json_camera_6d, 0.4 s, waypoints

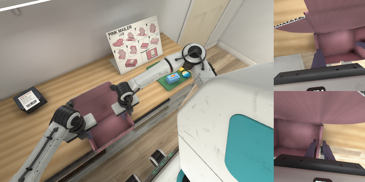R -58 141 732, -3 54 84, 82 -47 33, 30. L -233 223 628, -3 54 84, 82 -47 33, 0. Base. Camera 744, 3 -54 -84
{"right": {"position": [-0.058, 0.141, 0.732], "rotation": [-0.572, -0.696, 0.433, 0.820, -0.468, 0.330], "gripper": 0.030}, "left": {"position": [-0.233, 0.223, 0.628], "rotation": [-0.577, -0.695, 0.430, 0.816, -0.472, 0.332], "gripper": 0.000}, "base": [0.000, 0.000, 0.000]}

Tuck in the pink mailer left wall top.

{"right": {"position": [-0.058, 0.154, 0.752], "rotation": [-0.572, -0.697, 0.433, 0.820, -0.468, 0.330], "gripper": 0.030}, "left": {"position": [-0.233, 0.230, 0.638], "rotation": [-0.577, -0.694, 0.430, 0.816, -0.473, 0.332], "gripper": 0.000}, "base": [0.000, 0.000, 0.000]}
